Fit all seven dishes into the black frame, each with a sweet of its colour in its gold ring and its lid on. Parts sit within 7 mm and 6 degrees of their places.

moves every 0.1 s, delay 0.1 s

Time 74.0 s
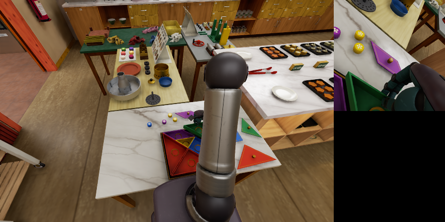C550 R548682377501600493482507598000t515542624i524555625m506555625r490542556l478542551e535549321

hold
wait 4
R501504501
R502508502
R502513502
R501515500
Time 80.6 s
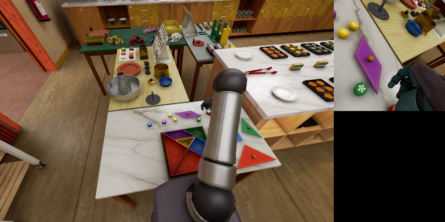C550 R572686408501600498430502571032t515513624i515579625m507543574r490540566l479539560e554579341

R520512525502484501500t500501500i500499500m500500499r500500499l500501500
R510507513t500501500i500502500m500500501
R504503506m500500501r500500501l500500501
hold
hold
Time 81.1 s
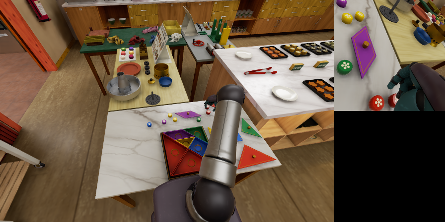C550 R579690417500600500418500557029t515516624i515578625m506543574r490540566l478539559e560592344

hold
R499499499
hold
R499503499
R499508499t500504500i500497500
R499516499500499500500t500506500i500495500
R499521499
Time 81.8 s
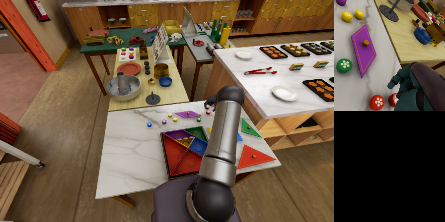C550 R579693417500600500418500557025t515519624i515576625m506543574r490540566l478539560e560594344

R499521500t500504500i500496500
R499518500501500499500t500504500i500496500
R500511499t500504500i500496500
Rt500504500i500496500
R499501499500500500500t500504500i500496500
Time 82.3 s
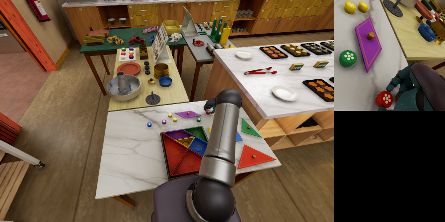C550 R579700417500600500417500556017t515525624i516570625m506543574r490540566l478539560e561599345

Rt500504500i500496500
Rt500503499i500497499
Rt500505499i500496499m500500497r500500497l501500498
Rt500506499i500495499
Rm500500497r500500497l501500497
Rm500500497r500500497
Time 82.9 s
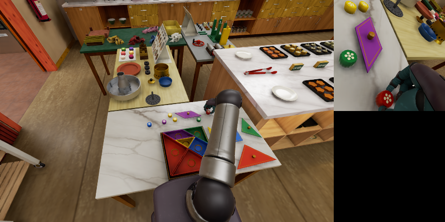C550 R579700418500600500417500556015t515526625i515569625m506543571r490540563l479539557e561599346

Rm500500497l500500498
hold
Rm500501498r500501498l500501498
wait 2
R499492499
R499483499
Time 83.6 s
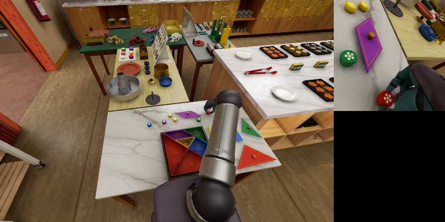C550 R579699417500600500417500556015t515526625i515569625m506544567r490541560l479540554e561599345

R499470499
R498461496e498472494
R492459488500498500500e493463491
R483464478500495500500
R471477464500492500500
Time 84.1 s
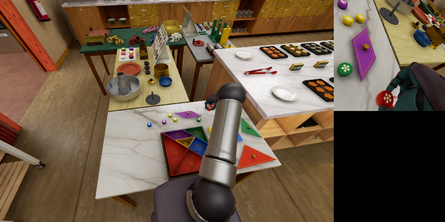C550 R576685414500600500416500555015t515526625i515569625m506544567r490541560l479540554e558585342

R462489454500491500500
R456496448500490500500
R455499446500490500500
R455499446499490500500e483467482
R456499446499490500500
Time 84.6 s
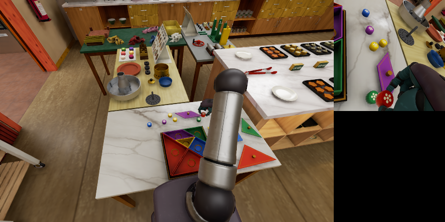C550 R559682393501600501409500542015t515526625i515569625m506544567r490541560l479540554e549567336

R457499446499490500500
R456499446500490501500
R456500446500490501500
R456500446499490501500
R456499446499490500500
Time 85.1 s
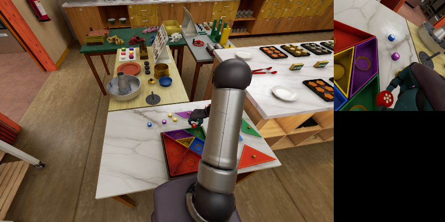C550 R539682370500600501404500528015t515526625i515569625m506544567r490541560l479540554e543556327

R456499446499490500500
R456499446500490500500
R457500446500490500500e490484484
R459502448500491500500
R462504453499492500500
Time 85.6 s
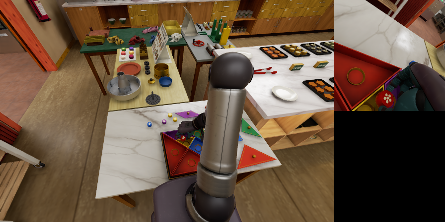C550 R520683347500600501401500514015t515526625i515569625m506544567r490541560l479540554e537548320

R470505463499494500500
R479505474500496501500
R489503486500498501500
hold
R500500498
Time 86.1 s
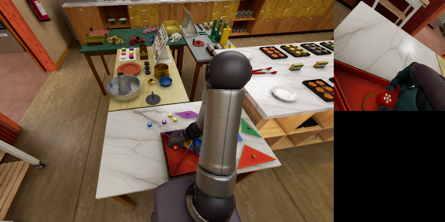C550 R511685337500600500400500508015t515526625i515569625m506544567r490541560l479540554e535547319

hold
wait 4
R502500500
hold
hold
hold
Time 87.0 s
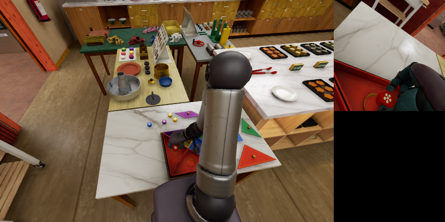C550 R512685337500600500400500508015t515526625i515569625m506544567r490541560l479540554e535548320

R500499499
hold
R500503498
R501510498
R502517497
R501522498
R501522498
R501519499
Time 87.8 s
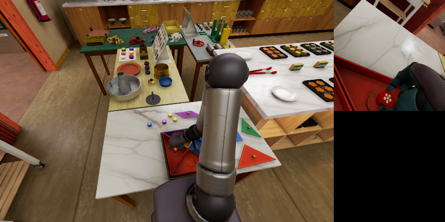C550 R512691336500600500400500508015t515526625i515569625m506544567r490541560l479540554e537553326

R501513499
hold
hold
hold
Rt500504499i501496499
Rt500501500i500499500
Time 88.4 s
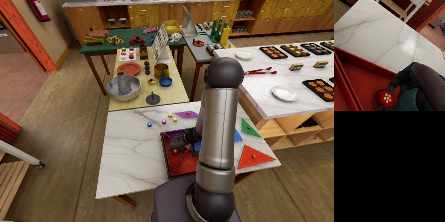C550 R512695336500600500400500508016t515526625i515570626m506544567r490541560l479540554e538556329

Rt500499500i500501500
Rt500497500i500503500
Rt500495500i500505500
hold
Rt500496500i500502500m500500503r500500502l500500502
Rm500499505r500500503l500498503
R500499499m500499505r500500504
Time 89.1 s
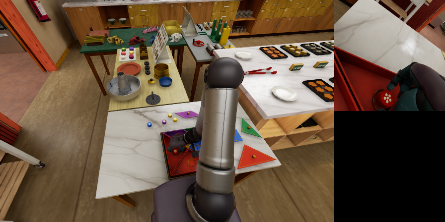C550 R512695336500600500400500508024t515520625i515574625m506544570r490541561l479540556e538556329

R500495499m500500504l500499503
R500489499r500500502
R501481499r500500502
R500476501m500500501l501500501
R497476512
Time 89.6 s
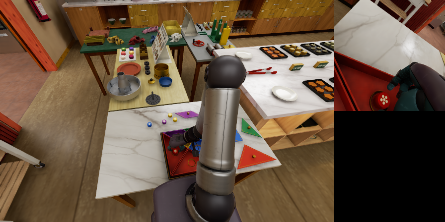C550 R512690336500600500400500508024t515520625i515574625m506544574r490541565l478539559e537552324

R493480525t500496500i500504500
R488487541500499500500
R485493551
R483497557
R482499558
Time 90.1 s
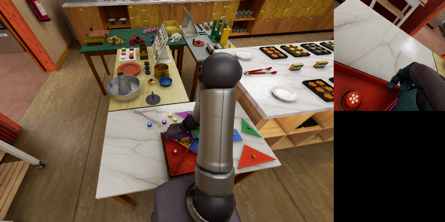C550 R507684354500600500400500507029t515516625i515578625m506544574r490541565l479539559e530551324

R483499558e487519518
R483500558e488521519
R483501559e488524521
R483504558e487527522
R484508554e488531523
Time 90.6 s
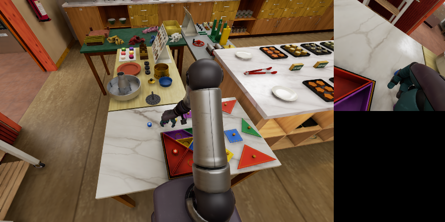C550 R499685380500600500400500507030t515516625i515578625m506544574r490541565l479539559e524561332

R486512548e489532522
R489512535e492528518
R494510523e495521513
R497506511e498512507
Re499505503
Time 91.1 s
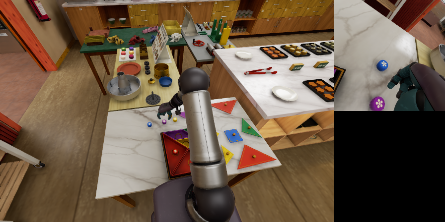C550 R495689394500600500400500507030t515516625i515578625m506544574r490541565l479539559e521571339

hold
hold
hold
R501504500
R501510500t500507500i500495500
R502518500
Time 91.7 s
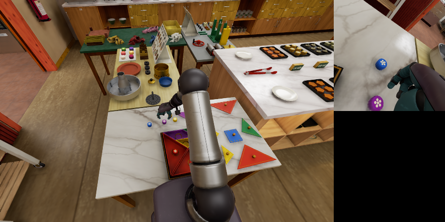C550 R495691395500600500400500507028t515517625i515577625m506544574r490541565l479539559e521572340

R501522500i500495500
R501522499t500505500i500495500
R501518499t500505500i500495500
R501510499500500500500t500505500i500495500
Rt500505500i500495500
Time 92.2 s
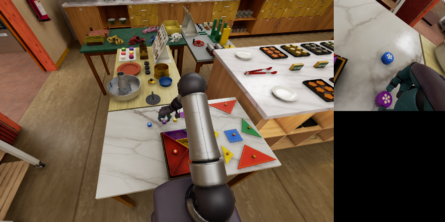C550 R495700395500600500400500507016t515526625i515570626m506544574r490541565l479539559e521578343

Rt500503499i500497499
Rt500505499i500495499m500500498r500500498l500501498
Rm500500497r500500497l500500498
Rt500507499i500493499m500500497l500500497
R501493499m500500497r499500497l500500498
R501486499m500500497l500501498
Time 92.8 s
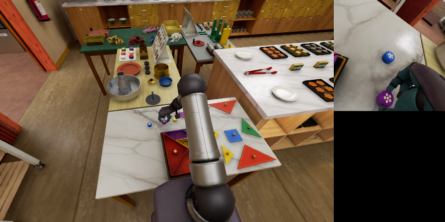C550 R495699395500600500400500507015t515526625i515569626m506544571r490541562l479539556e521578343

R500473500
R501464498i501494499m500500498r500501498l500501498e500476487
R506460492e503471483
R513463483e507469481
R523475470e512470481
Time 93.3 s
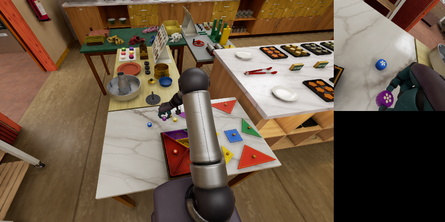C550 R497686393500600500400500507015t514527625i515569626m506544568r490541560l478540554e522567337

R532487459e517472482
R538496451e520476483
R539499448e521479484
R537502450e520483486
R533504455e519488489
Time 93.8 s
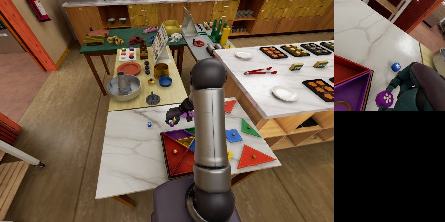C550 R511683373500600501400500507015t514527625i515569626m506544568r490541560l478540554e530557329

R526506465
R518505476
R509503487
R504501494
hold
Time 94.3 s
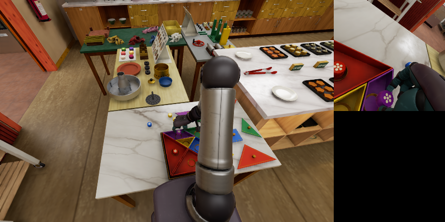C550 R519685364500600500400500507015t514527625i515569626m506544568r490541560l478540554e535555327

hold
hold
R500506499
R500513499
R501521499
R501523500
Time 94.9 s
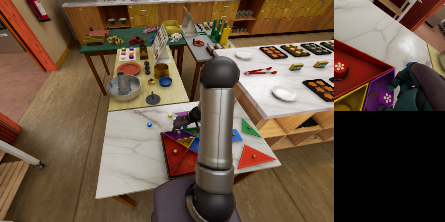C550 R519687363500600500400500507015t514527625i515569626m506544568r490541560l478540554e535557330

R501521500
R500516499
R500509499
hold
hold
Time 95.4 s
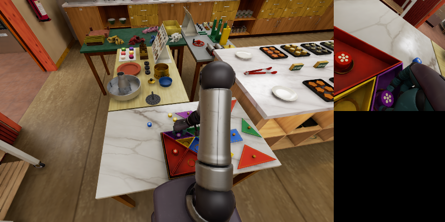C550 R519695363500600500400500507015t514527625i515569626m506544568r490541560l478540554e536562334

hold
Rt500503499i500497499
Rt500499500i500499500
Rt500498500i500502500
Rt500496500i500504500
Rt500493500i500506500m500500502r500500502l500500501
Ri500504500m500500504l501499503
Rt500497500i500501500m500500505l501499504
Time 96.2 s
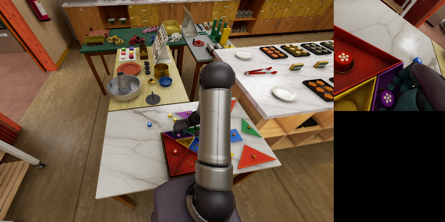C550 R519695363500600500400500507024t514520625i515575626m506544570r490541561l478540555e536562334

Rt501500500m500500504r500500502l501499504
R500497499r500500502
R500492499i500499500r500500502
R500485499m500500501r500500502l500500501
R501478499
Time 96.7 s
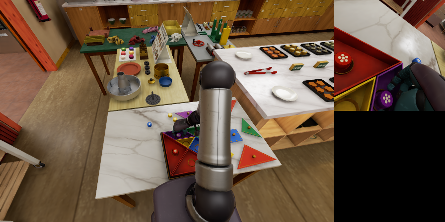C550 R519693363500600500400500507024t515520625i515574626m506544574r490541564l479539559e536560332

R500475507498501500500
R499477519494504500500r500499501
R497483535490507501500t500496500i500504500
R496491548486509502500r500499501
R495497556484511503500e494535528
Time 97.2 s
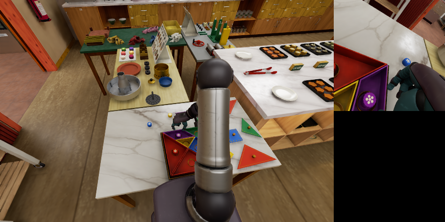C550 R518684373499599490401500514027t515517625i515577626m506544574r490540566l479539559e531560333

R495502559483512503500e498544531
R496505558483512504500
R496509554484511504500
R497510545487509504500
R498510532491507503500
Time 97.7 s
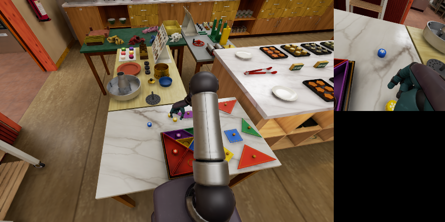C550 R515687396490594466404500529029t515516625i515578626m506544574r490540566l479539559e531581345

R499507519
hold
R500500502500501500500
hold
hold
hold
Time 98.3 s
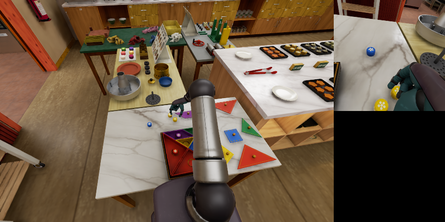C550 R515689401487592463406500533029t515516625i515578626m506544574r490540566l479539559e532588348

R500505500
R500512500
R500521499
R500525499t500507500i500494500
R500524499
R500519500i500494500
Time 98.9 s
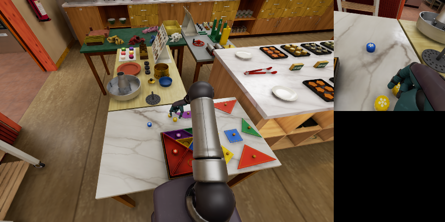C550 R515696401487592463406500533025t515519625i515575626m506544574r490540566l479539559e533594349

R500512499t500506500i500494500
Rt500505500i500494500
Rt500505500i500494500
Rt500502499i500497499
Rt500506498i501494498m500500499r500500499l500500499
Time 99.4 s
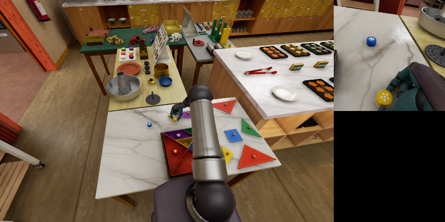C550 R515700402487592463406500533015t515525625i515569626m506544574r490540566l479539559e533596350

R501498499m500500497r500500497l500500497
R501492499
R501484499i500494499m500500497r500500497
R500472499m500500497r500500497l501501498e502480495
R500463498m500500497r500501498
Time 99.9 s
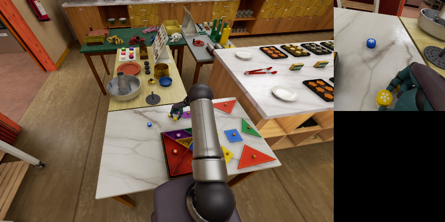C550 R515696401487592463406500533015t515526624i515568625m506544570r490540562l478539556e533593349

R503460491501497500500
R506464479500493500500
R510475462500487500500
R514487448500484500500
R516495440500482501500
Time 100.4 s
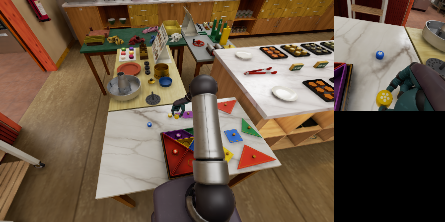C550 R518683391492592462402500522015t515526624i515568625m507544568r490541561l479540555e532579344

R517498437499481501500e501476487
R518499436499481500500e501477487
R518500436499481500500e500479487
R517502439500482500500m500500499r500501499l500500499e498482488
R515505444500483500500e498486491
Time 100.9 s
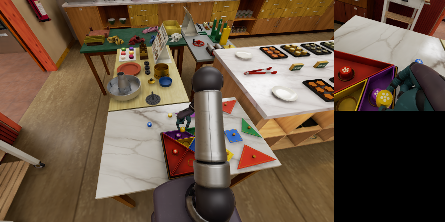C550 R526683364502592461400500494015t515526624i515568625m507544568r490541561l479540555e532568338

R512506457500487500500e499491494
R509505470499492500500
R505503484
hold
hold
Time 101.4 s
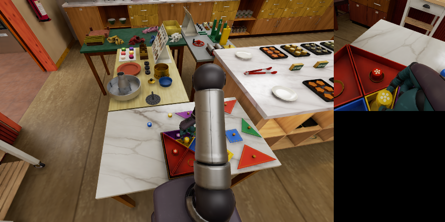C550 R529684352507592461402499482015t515526624i515568625m507544567r490542560l479540554e532565336

R500500499
hold
R500501499
R501506499
R501513499
R501520499
R501523499
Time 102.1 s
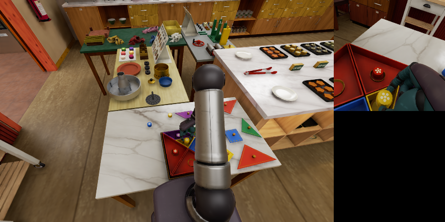C550 R529687351507592461402500482015t515526624i515568625m507544567r490542560l479540554e532568338

R501521499
R501516499501500500500
R500510499
R500504499
hold
